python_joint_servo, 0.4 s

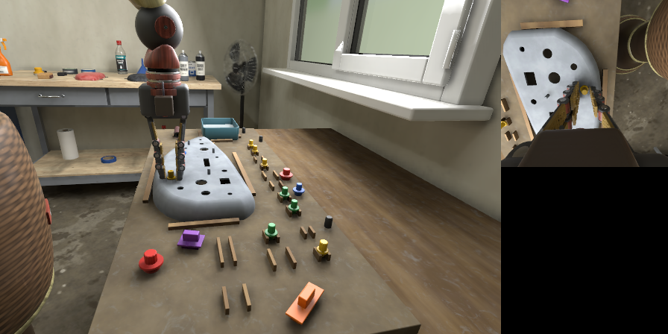R joints 6 6 45 110 0 19 108, 432 -38 78, 1 0 -100, -92 40 -1, 23. Torso joints 270. Base. Camera 236 -586 326, 56 73 -39, 81 -59 5
arm.servo_j([0.098, 0.101, 0.782, 1.920, 0.002, 0.329, 1.882])
arm.gripper.move(0.023)
torso.move(0.270)
base.move(0.000, 0.000, 0.000)

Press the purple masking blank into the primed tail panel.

arm.servo_j([0.098, 0.093, 0.777, 1.925, 0.002, 0.337, 1.882])
